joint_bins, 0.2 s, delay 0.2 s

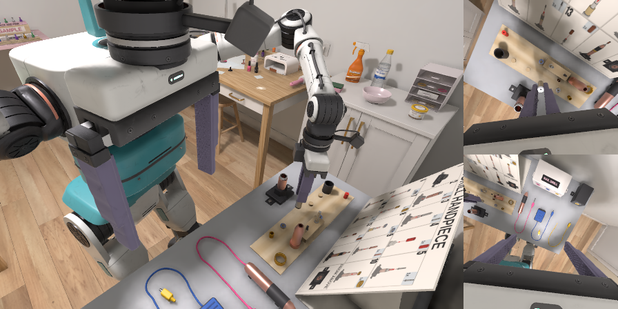R joints 148 40 -117 98 -47 98 -129, 388 -208 356, 0 0 -100, 0 -100 0, 128. L joints 110 33 -120 97 105 -70 83, 479 168 78, 1 0 -100, 43 -90 1, 16. Torso joints 328. Base. Camera 556 -362 588, -39 69 -61, 85 52 4

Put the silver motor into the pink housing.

128 128 128 129 128 127 128 255 142 145 128 146 131 119 128 1 129 128 128 128
